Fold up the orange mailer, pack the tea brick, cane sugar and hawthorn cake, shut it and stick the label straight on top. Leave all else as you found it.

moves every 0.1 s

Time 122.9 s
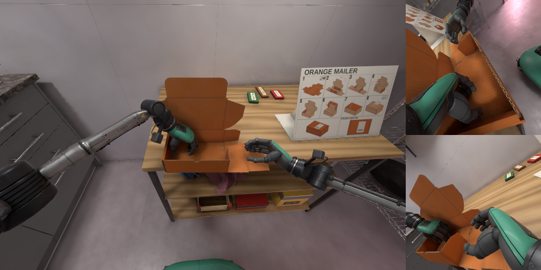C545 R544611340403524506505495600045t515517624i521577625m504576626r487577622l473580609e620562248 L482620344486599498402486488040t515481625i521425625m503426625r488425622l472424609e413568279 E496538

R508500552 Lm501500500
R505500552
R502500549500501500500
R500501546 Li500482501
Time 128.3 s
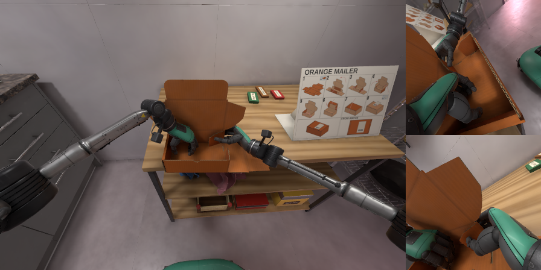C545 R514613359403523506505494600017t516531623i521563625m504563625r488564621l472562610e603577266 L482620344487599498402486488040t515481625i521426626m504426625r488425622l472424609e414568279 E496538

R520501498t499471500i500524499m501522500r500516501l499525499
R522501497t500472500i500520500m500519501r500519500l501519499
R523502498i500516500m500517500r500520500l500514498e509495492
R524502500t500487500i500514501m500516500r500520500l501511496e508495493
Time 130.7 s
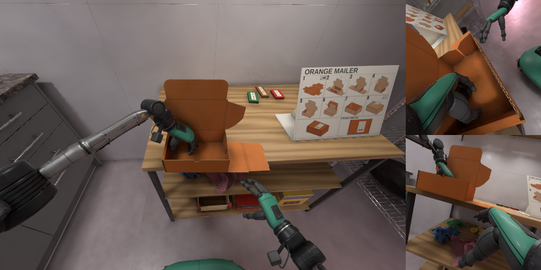C545 R539643306449570550496440580096t515488623i521606624m504606626r487606621l472605602e591585195 L482620343486599498402486488040t515481625i521425625m504426625r488425622l472424609e413568279 E496538

R501500501499500500500
hold
hold
hold
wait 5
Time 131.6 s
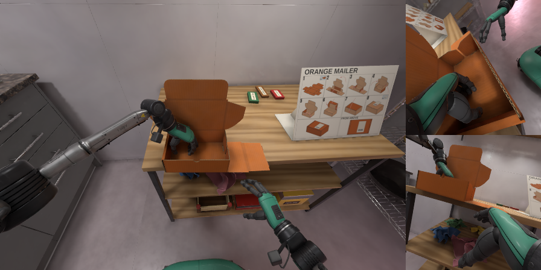C545 R539642306449570549496441580096t515488623i521606624m504606626r487606621l472605602e592585195 L482620344486599498402486488040t515481625i521426625m504426625r488425622l472424609e413568279 E496538

R500502511
R501502521499500500500 Li499483500
R501501526
R500499524499500499500
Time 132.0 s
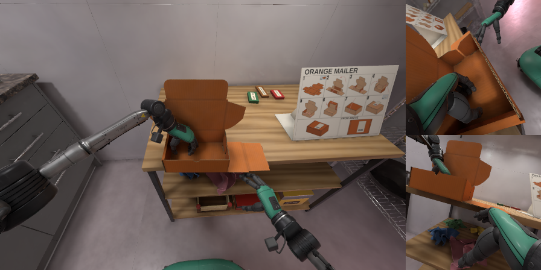C545 R539643314449570549496441581096t515488623i521606624m504606626r487606621l472605602e593588201 L482620343486599498402486488040t515481625i521426625m504426625r488425622l472424609e413568279 E496538

R501489515
R502477506500499500500
R505473504501495500500 Li500482501
R507475507502490500500
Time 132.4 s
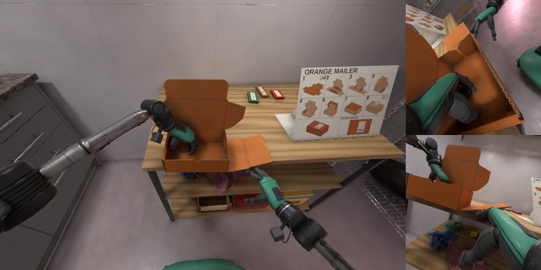C545 R541635317448571548493441580096t515488623i521606624m504605626r487606621l472605602e599585204 L482620344486599498402486488040t515481625i521425625m504426625r488425622l472424609e414568279 E496538

R507480510502486498500
R506486511500484496500m501502499
R506489511498484495500 Li500483501
R505488511498484494500
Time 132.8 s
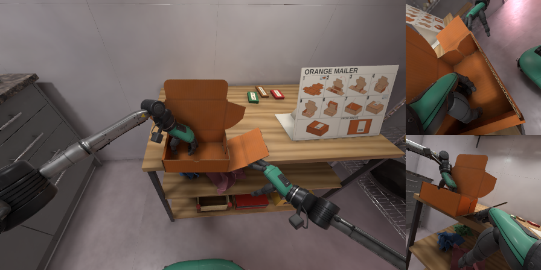C545 R543628320442573536473441576096t515488623i521605624m504607625r487606621l472605602e616572220 L482620343486599498402486488040t515481625i521426625m504426625r488425622l472424609e413568279 E496538

R505488512498484494500
R505489512498484493500
R505488511499484492500i501502499
R503487511500485492500i501503499m500499500
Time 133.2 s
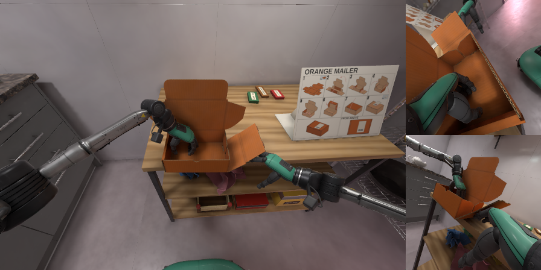C545 R545622324444581519447448567096t515488623i521603625m504607625r487606621l472605602e624556238 L482620343486599498402486488040t515481625i521426625m504426625r488425622l472424609e413568279 E496538

R502486511501486491500 Li500483502
R501485511501486491500i501505498
R500485511502486491500i501506498
R499485512502486490500
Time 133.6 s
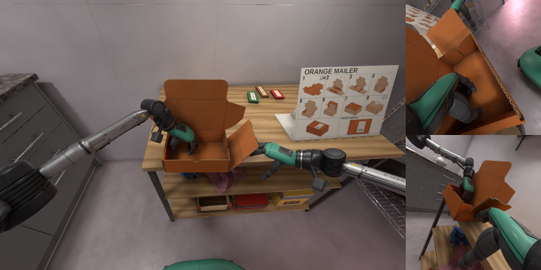C545 R546617328453587510428455553096t515488623i521603625m504606625r487606621l472605602e624550247 L482620344486599498402486488039t515481625i521426626m504426625r488425622l472424609e413568279 E496538

R497483512502486490500
R497480513503486490500i501506498 Li500482500
R496478513504487490500
R494476513504487490500
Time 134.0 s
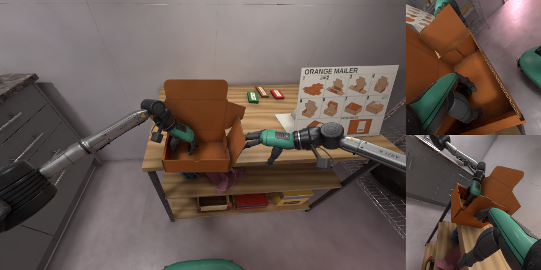C545 R545608333465594506413465535096t515488623i522607624m504606625r487606621l472605602e623551253 L482620344487599498402486488040t515481625i521426626m504426625r488425622l472424609e413568279 E496538

R492476513504487491500
R490477513503487493500i500502499 Li501482500
R488477513501487495500
R487478512500488496500 Li500482499
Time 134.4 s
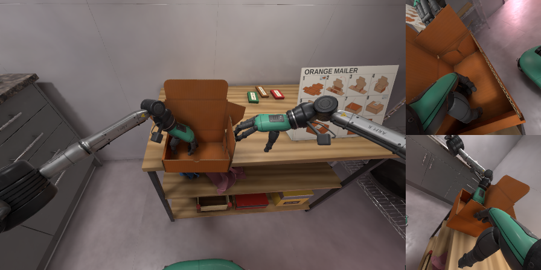C545 R541597337474596504405473516096t515488623i521605624m504606625r487606621l472605602e619553261 L482620344486599498402486488040t515481625i521426626m504426625r488425622l472424609e413568279 E496538

R490487508500493498500i500503499
R496496503 Li500482500
hold
hold
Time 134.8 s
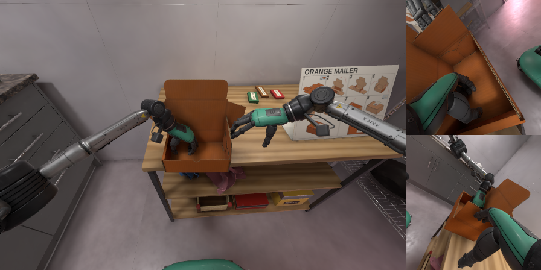C545 R540595338475597503404474512096t515488623i521607624m504606625r487606621l472605602e616554265 L482620344486599498402486488040t515481625i521425624m504426625r488425622l472424609e413568279 E496538

R500501502 Lm499500501
hold
Li500483502
Ri499500499
Ri499500500 Lm500499501
Lm500499500
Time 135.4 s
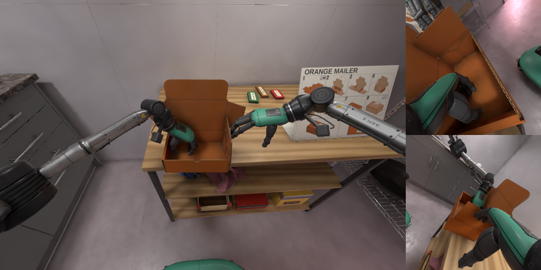C545 R540595338475597503404474512096t515488623i521607624m504606625r487606621l472605602e616554265 L482620344486599498402486488040t515481625i521426626m504426626r488425622l472424609e413568279 E496538

hold
R499502502t500510502i500491502m500495501r500495500l500497502
R496503503500499499500t500515501i500488501m500489500r500490500l501493504
R493505504500498498500t500517501i500488501m499487500r500487500l501491505
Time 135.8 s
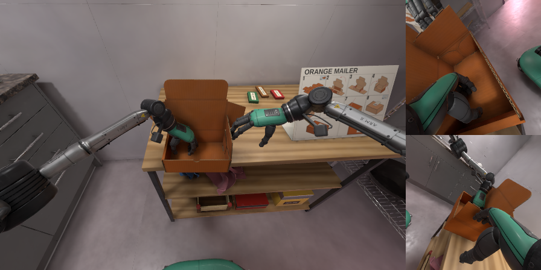C545 R539596339475597503404475511084t515499624i520596626m505598625r487599621l472600605e616554266 L482620344486599498402486488040t515481625i521426626m504425626r488425622l472424609e413568279 E496538

R491510505499497498500t500512500i501489500m499488500r500487500l501491504
R491512504499497497500t500512500i501488500m500488500r500487500l500490504
R489508504500497496500t500513500i500488500m500488500r500488500l500488502
R488502505500497495500t500513500i500489500m500488500r500488500l499488501
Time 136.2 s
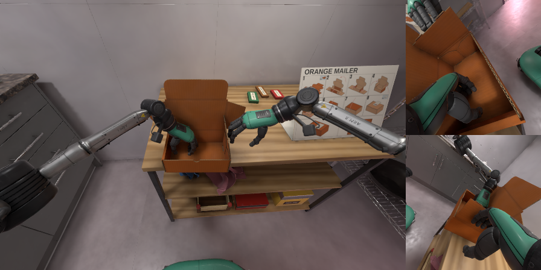C545 R534599340480598502402480507053t515514624i521582625m504582625r488583621l473585610e612556270 L482620344486599498402486488040t515481625i521426626m504425626r488425622l472424609e413568279 E496538

R486501505499496494500i500489500m500489500r500488500l500491500
R485503504499496494500i500497500m500499500r500494500l499495499 Li500482500
R486505503499498493500t501517496i500491498m500497499r500495500l500496500
R487506503500500493500t502530491i499484496m500494498r500498500
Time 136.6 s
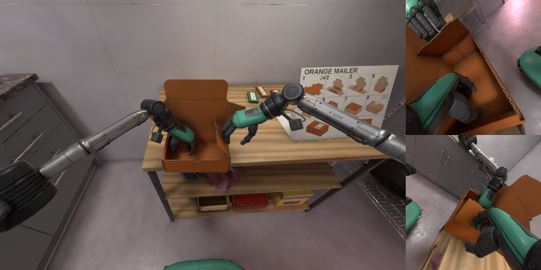C545 R529600341489599500401489503031t516527623i521573625m504573624r488574621l473577609e608557276 L482620344486599498402486488040t515481625i521426625m504425625r488425622l472424609e413568279 E496538

R488507503500500493500l500498500
R488508503499500493500t499488503i500504502m500501502 Lm501500500
R487509503499500494500m500506503
R485509503500500495500m500508503
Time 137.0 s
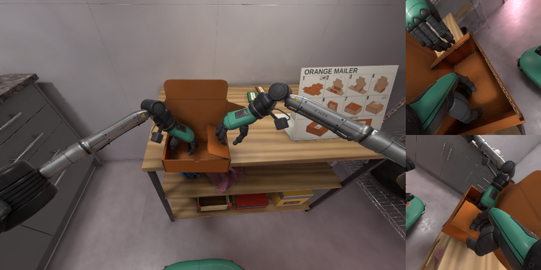C545 R524602341498600500400498503026t515526624i521565624m504569624r488573621l473575609e604557280 L482620344486599498402486488040t515481625i521426625m504425625r488425622l472424609e413568279 E496538

R486510503i500509502m500508503
R488512503i500509501
R490512503i500506500m500504501 Lm500501500
R493511502i500501500
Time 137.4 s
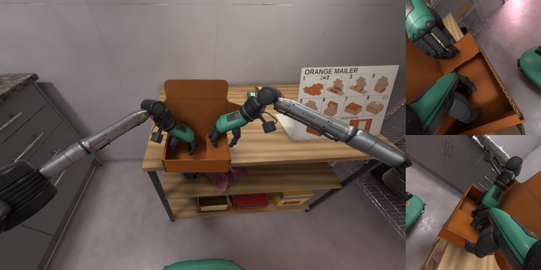C545 R519606342499600500400499503040t515520624i521575626m504575626r488573621l473575609e600559283 L482620344486599498402486488040t515481625i521425625m505426625r488425622l472424609e413568279 E496538

R495508502i500498500 Lm499500500
R496509501m499501501
R499514501499498500500m499500501
R501519501499496500500t501505500i500498500m500499500r500498500l500497500
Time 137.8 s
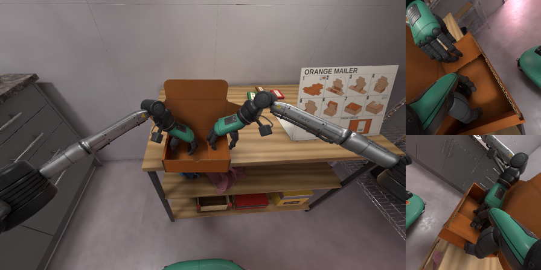C545 R518609342500600500400500501042t514518625i521573626m503576626r488573621l473575609e599560284 L482620344486599498402486488040t515481625i521425625m504426625r488425622l472424609e413568279 E496538

R502522502t501509499i500497499m501497499r500495500l500495500 Li500483501
R502523502t501510498i500496499
R501522503m500497499l500497500
R500520502t500506499r500499500
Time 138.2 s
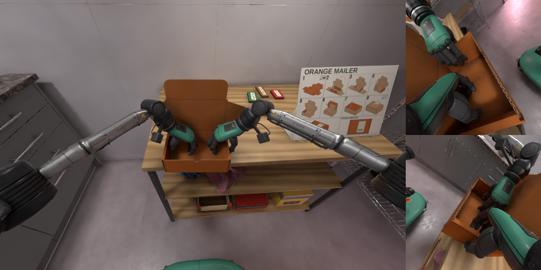C545 R519617342500600500400500500035t515521624i521570625m504573625r488569621l473571609e597563283 L482620344486599498402486488040t515481625i521426625m504426625r488425622l472424609e413568279 E496538

R499513502t500504500l500499500
Ri500500501
Rt500504500i500501501
Rt500503500m500501500
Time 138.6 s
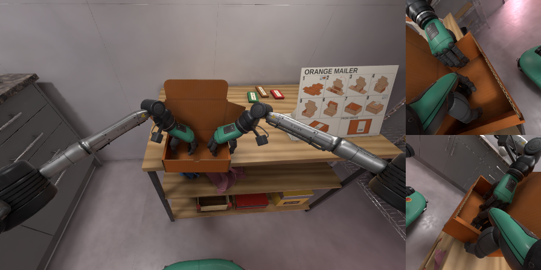C545 R519619342500600500400500500036t515520624i521570625m504572625r488569621l473570609e597564283 L482620344486599498402486488040t515481625i521426625m504426625r488425622l472424609e413568279 E496538

R500503501t500508499i500498499m500499500 Li500483501
R502503501500499500500t501517496i500493498m500497499r500499500
R505502502500498500500t501518496i500493498
R505502502t501518496i500492498m500496499r500498500l500498500
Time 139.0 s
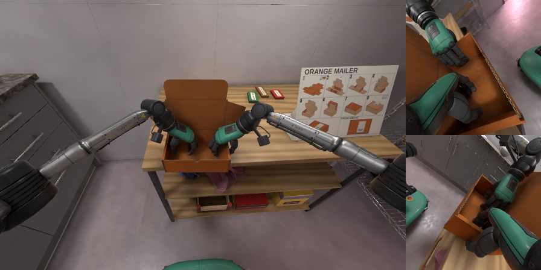C545 R520620342500600500400500498027t515527623i521568625m504570624r488568621l473570609e597564283 L482620344486599498402486488040t515481625i521426625m504426625r488425622l472424609e413568279 E496538

R503501502t501515496i500492498m500497499
R503500502t501515497i500490498m500497500r500498499l500498500
R504499502t501515496i500489497m500496499r500497499l500498500
R504498502t500516495i499488497m500496499
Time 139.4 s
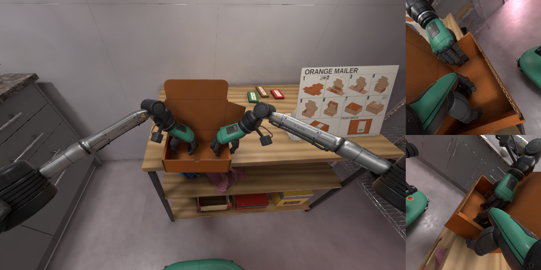C545 R522620342500600500400500498023t515530623i521568625m504569624r487568621l473567609e598564282 L482620343487599498402486488040t515481625i521425625m504426625r488425622l472424609e413568279 E496538

R503498501t500517495i499486497m500494499l500498500
R503497501i499485496m500493498l500498500
R503496502t501518494i500484495
R502496502t502520493i500482495m501491498r501497499l500498500
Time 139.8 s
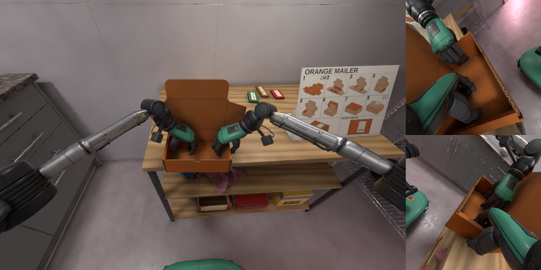C545 R522619342500600500400500498019t515532623i521565625m504566624r487566621l473565609e598563282 L482620343487599498402487488041t515481625i521424626m504426625r488425622l472424609e413568279 E496538

R501495502t502522493m501492498l500498500
Rt502522492i499484495r500498500l500498500 Li500485501
Rt502524491i499484495m500493498l500497500
Rt502524490i499484494m500493498l500497500
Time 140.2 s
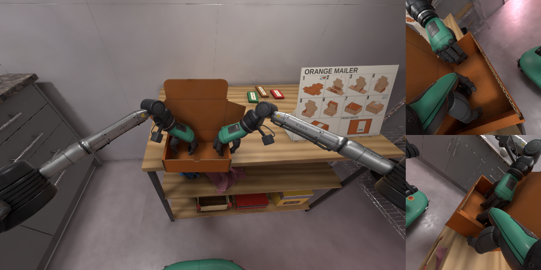C545 R523619342500600500400500498011t515535623i521561624m504562624r488564621l473563609e598563282 L482620343487599498402487488040t515481625i521425626m504426625r488425622l472424609e413568279 E496538

Rt502525489i499484494r500498500l500497500 Li500485500
Rt502525489i500489496m500496499l500497500
Rt503527488i500488496m500496499r500498500
R497495501t503528487i500487495r500498500l500498500
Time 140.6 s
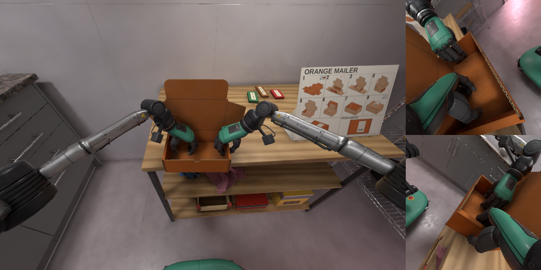C545 R523619342500600500400500498005t515537623i521556624m504557623r488562621l473559609e598563281 L482620343487599498402486488040t515481625i521425625m504426625r488425622l472424609e413568279 E496538

R497494501t503530486i499485494m500494498r500498500l500498500
R497494501t503531485i498484494m500493498r500497499l500497500
Li500485501
Ri498484493
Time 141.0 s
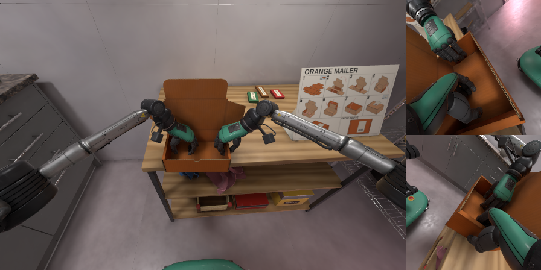C545 R523618342500600500400500498004t514537623i519555625m504556624r488559620l473557609e599563282 L482620344487599498402487488040t515481625i521425625m504426625r488425622l472424609e413568279 E496538

Rm501493497r500499500l500498499
hold
Li500486501
R498498501
R498501501
R498503501
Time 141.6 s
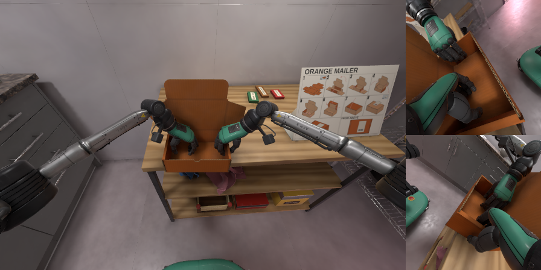C545 R523619342500600500400500498004t514537624i519555624m504556624r488558620l472556609e599563281 L482620343487599498402487488040t515481625i521425625m504426625r488425622l472424609e413568279 E496538

R498505501
R498508501
R498511501
R498513501 Li500487502
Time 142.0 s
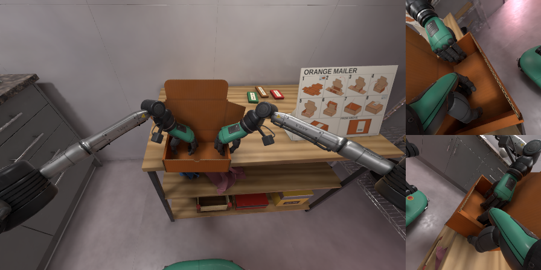C545 R523619343500600501400500498004t514537624i519555624m505555623r488558620l472556609e598564282 L482620344486599499402486488040t515481625i520425625m504426625r488425622l472424609e413568279 E496538

Rt505533483m500495498r500499500
Li501487502
hold
hold
L498502500t500495500i501500500m500504500r500504500l500504500
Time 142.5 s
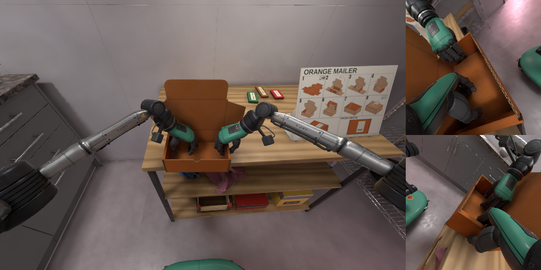C545 R523619343500600501400500498003t515537623i519555624m504555623r488557620l472556609e598564282 L482620344486599499402486488040t515481625i520425627m504426625r488425622l472424609e413568279 E496538

L498491500t500496499i501505499m500501500r500505500
L500486501t500490498i501512497m501503499l500504500
L500482501500500500500t501484496i500514497m501504499
L498477496500502497500t501483496i499511498m500505499
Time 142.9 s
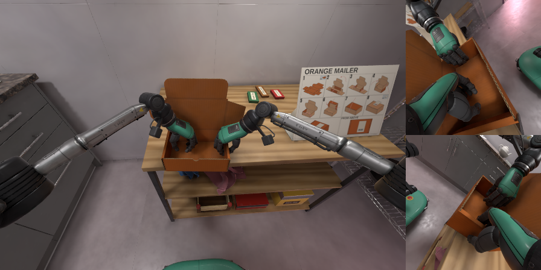C545 R522619342499600501400499498003t515537623i519555624m504556623r488557620l472556609e598563282 L481613343485599498402485488020t516468622i521436624m504430625r488430622l473428609e412566279 E496538

L496469493500504495500t500505501i500497501m500499500
L489467492500504494500t499511503i500493502m500500501
L481471493500504493500m500499501
L471481497499505493500
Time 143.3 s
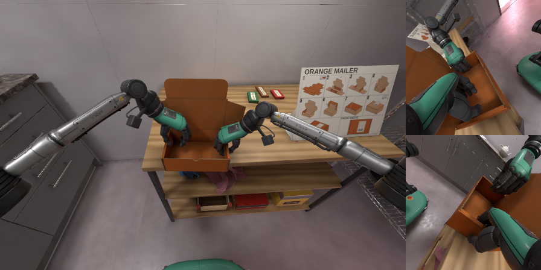C545 R522619343499600501400499498003t515537623i519555624m504556623r488557620l472556609e598564282 L476600339495600500400495495029t515475624i521431626m504430625r488430622l473428609e405563276 E496538

L467493502499505493500
L477511504
L492526502
L499532502
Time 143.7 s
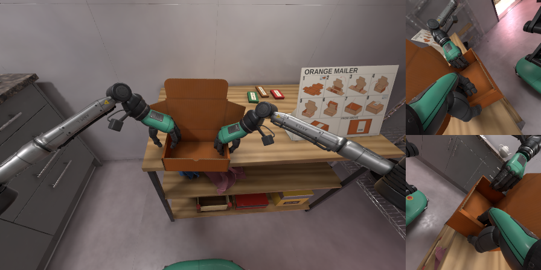C545 R523619343499600501400499498003t515537623i519555624m504556623r488558620l472556609e598564282 L468606339500600500400500498030t515475624i521431626m504430625r488430622l473428609e401565272 E496538

L500530502
L499519501
L500508501
hold
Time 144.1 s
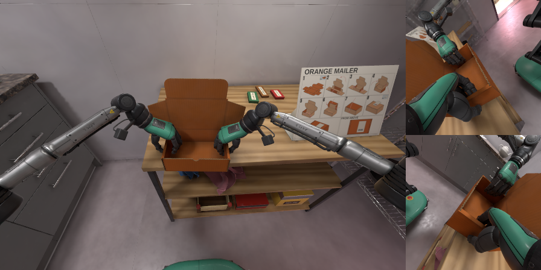C545 R523619343499600501400499498003t515537623i519555624m504556623r488557620l472556609e598563282 L468612340499600500400499498030t515475624i521431626m504430625r488430622l473428609e402567271 E496538

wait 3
L499501502
L499501503
hold
hold
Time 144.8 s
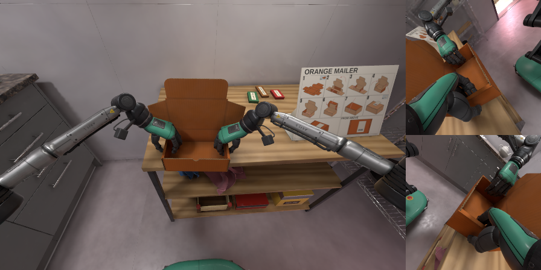C545 R523619343499600501400499498003t515537623i519555624m504556623r488557620l472556609e598564282 L468612340499600500400499498030t515475624i521431626m504430625r488430622l473428609e402567272 E496538

hold
Lt500494500i500506500m500505500r500505500l500505500
hold
Li500507500m500505500r500505500l500505500
Lt500495500i500507500m500505500r500505500l500505500
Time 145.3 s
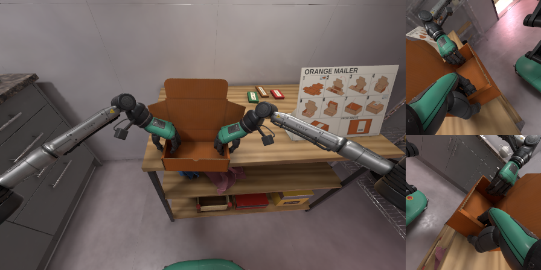C545 R523619343499600501400499498003t515537623i519555624m504556623r488557620l472556609e598564282 L468612340499600500400499498018t515470624i521437626m504436625r488435622l473433609e402567272 E496538

Lt500496500i500507500m500505500r500505500l500505500
Lt500496500i500507499m500505500r500505500l500505500
Lt500498500i500507499m500505500r500505500l500506500
Lt500501500i500506500m500505500r500505500l500506500
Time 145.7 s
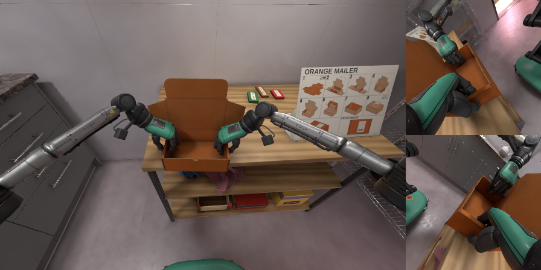C545 R523619343499600501400499498003t515537623i519555624m504556623r488558620l472556609e598564282 L468612340499600500400499498010t515467625i521444625m504441625r488441622l473439609e402567272 E496538

Li500501500m500505500r500505500l500506500
Lm500505500r500505500l500506500
Li500499499m500506500r500505500
Lt501492498i500507498m500501499r500501499l500506500
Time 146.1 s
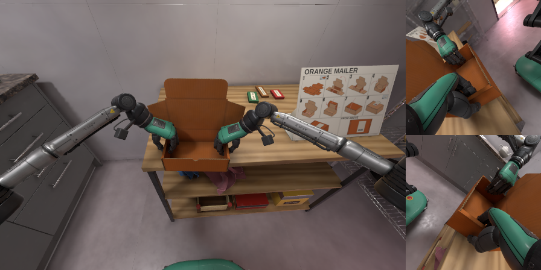C545 R522619343499600501400499498003t515538623i519556624m504556623r488558620l472556609e598564282 L468612340500600500400500498009t515469625i521445626m504446626r488446622l472446610e402567272 E496538

Lt501485496i499510498m500502498r500502499l500501499
L498502502t502480493i499512496m500502497r500503499l501502499
Lm500503498r500502499l501503499
Lt502481494i499511496m500504498r500503499l501502499
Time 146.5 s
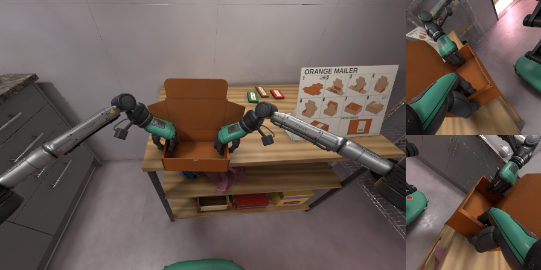C545 R522619343499600501400499498003t515538623i519556624m504556623r488558620l472556609e598564282 L468612340499600500400499498005t515467624i521448626m504446625r487446622l472447610e402567272 E496538

hold
Ll501502499
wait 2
R500507500499500500500 L499502502500500500500
R499502503 L498501503
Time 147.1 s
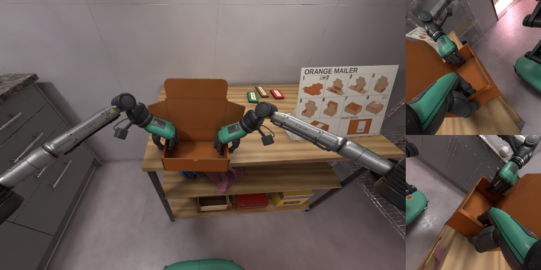C545 R522619343499600501400499498003t515538623i519556624m504556624r488558620l472556609e598563282 L468612340499600500400499499005t515467625i521448626m504446625r487446622l472446609e402567272 E496538

R492502511500499500500 L492501510
R485502520500498500500 L485501517500498500500
R482502524500498500500 L482501520500497499500
R482502524500498500500 L482501521
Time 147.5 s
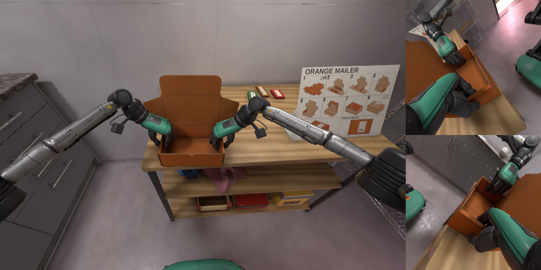C545 R517619349499600500400499495004t515538623i519556624m504557624r488558620l472556609e590564287 L463612345500600499400500497005t515467625i521448626m504446625r487446622l472447609e404566273 E496538

R482502524 L482501521500498500500
R482502524500499500500 L483501521500497501500t501481494i499512495m501503499r501503499l500501500
R482502524500498500500 L483500521
R482502525501498499500 L482500521501498500500
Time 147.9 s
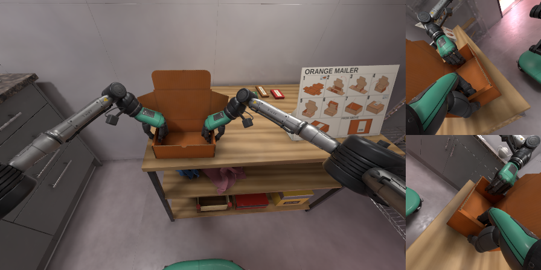C545 R511619358498600499400498493004t515538623i519556624m504557624r488558620l472556609e576563294 L457612353500600499400500494005t515467625i521448626m504446625r487446622l472447610e407563278 E496538

R482502525501498499500 L482500522501497500500
R483502523 L483500520
R490502515501499500500 L490500512
L496500504500499500500l501502499
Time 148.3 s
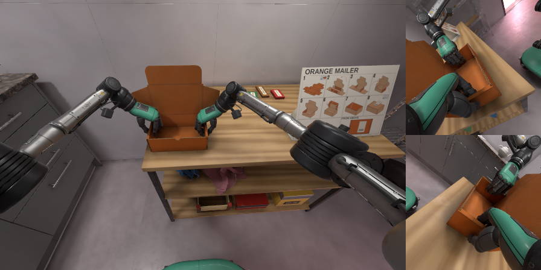C546 R503619368499600500401499490004t515538623i519556624m504557624r488558620l472556609e560558299 L449612362500600499400500492005t515467625i521448626m504446625r488446622l472447610e412560282 E496538

hold
R501502500
hold
Rt505531484i501483492m500493496r500499500
L501500499
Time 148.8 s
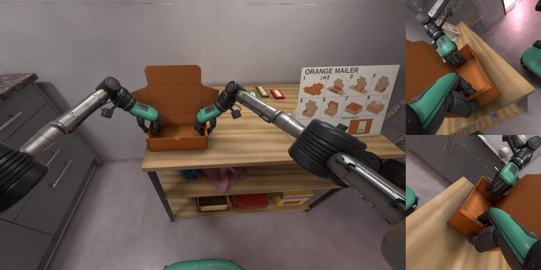C545 R503619368499600500401499490004t515538623i519556624m504557624r488558620l472556609e560558299 L449612362500600499400500491005t515467625i521448626m504446625r488446622l472447609e412560282 E496538

L501499499
hold
hold
hold
R500502500t502517494i499491497m500496499l500499500 Lm500502499l501501500
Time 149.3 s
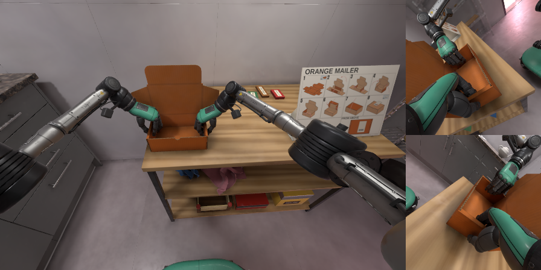C546 R503619368499600500401499490004t515538623i521556624m504557623r488558620l473556609e560558299 L449612362500600499400500491005t515467625i521448626m504447625r488447622l472447609e412560282 E496538

R499501501t499500500i500499500m500499500r500499500l499500500
Rt500499500i500501500m500501500r500501500l500501500
Rt500499500i500502500m500502500r500502500l500502500
Rt500499499i500503500m500503500r500504500l500503500
